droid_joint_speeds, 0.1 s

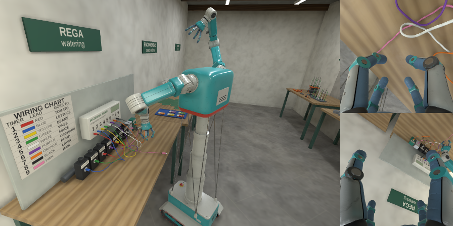R joints 131 64 -41 91 114 -116 -26, 287 -182 874, 57 28 -77, -26 95 15, 126, tips 0 -73 123, 72 0 123, 0 72 123, -72 0 123. L joints 31 71 -70 117 65 -63 -87, 282 342 121, -9 -8 -99, 77 62 -12, 49, tips 0 31 124, 32 0 123, 0 -31 123, -31 0 123. Torso joints 665. Base. Camera -548 1145 777, 57 -74 -36, -78 -63 5

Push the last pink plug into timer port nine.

[0.00, 0.00, 0.00, 0.00, 0.00, 0.00, 0.00, 0.00, 0.000, 0.000, 0.000, 0.000, 0.000, 0.000, 0.000, 0.000, 0.000, 0.000, 0.000, 0.000, -0.09, -0.06, -0.31, 0.08, -0.18, 0.19, -1.13, 0.61, 0.000, 0.000, 0.000, 0.000, 0.000, 0.000, 0.000, 0.000, 0.000, 0.000, 0.000, 0.000, 0.000, 0.000, 0.000, 0.00]
